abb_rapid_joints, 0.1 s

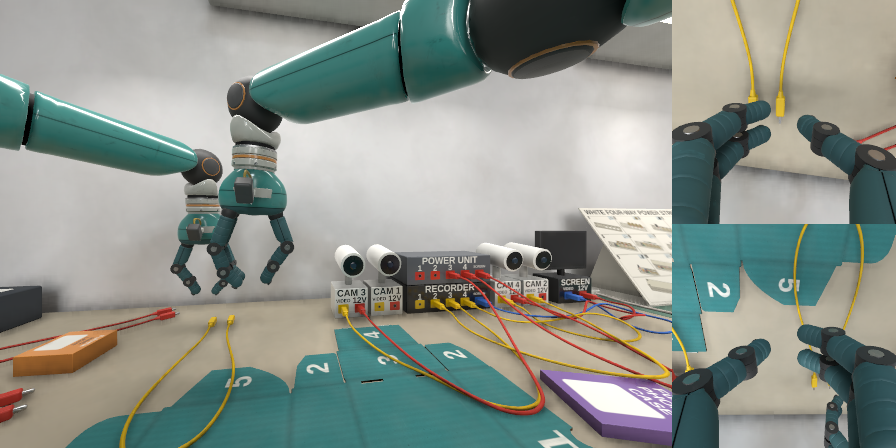R joints 119 8 -77 51 98 -87 -43, 504 170 992, 7 6 -100, -37 93 3, 22, tips 0 -20 146, 12 19 147, -12 19 147. L joints 99 63 -81 67 97 -82 -42, 614 324 939, 6 1 -100, -38 92 -2, 21, tips 0 20 145, 12 -19 146, -12 -18 146. Torso joints 450. Base. Head 7 0. Camera 195 11 1065, 99 12 0, 12 -99 0
T_ROB_R: MoveAbsJ [119.2,7.8,-77.2,51.1,98.2,-86.5,-43.1], vmax, fine, tool0;
T_ROB_R: g_MoveTo 21.7;
T_ROB_R: Set_thumb [0.0,-19.9,145.6];
T_ROB_R: Set_index [11.5,19.0,146.8];
T_ROB_R: Set_middle [-11.5,18.8,146.5];
T_ROB_L: MoveAbsJ [99.2,63.0,-80.9,67.3,97.1,-82.2,-41.8], vmax, fine, tool0;
T_ROB_L: g_MoveTo 21.3;
T_ROB_L: Set_thumb [0.0,19.7,145.3];
T_ROB_L: Set_index [11.5,-19.0,146.5];
T_ROB_L: Set_middle [-11.5,-18.5,146.4];
Set_torso [449.9];
Set_base [0.0,0.0,0.0];
Set_head [6.8,0.1];

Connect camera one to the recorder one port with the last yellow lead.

T_ROB_R: Set_thumb [0.0,-20.3,145.9];
T_ROB_R: Set_index [11.5,19.1,146.4];
T_ROB_R: Set_middle [-11.5,19.0,146.5];
T_ROB_L: MoveAbsJ [96.0,58.8,-80.8,61.3,95.6,-79.0,-44.4], vmax, fine, tool0;
T_ROB_L: Set_thumb [0.0,19.5,145.3];
T_ROB_L: Set_index [11.5,-19.0,146.2];
T_ROB_L: Set_middle [-11.5,-18.9,146.4];
Set_base [-0.1,-0.1,0.0];
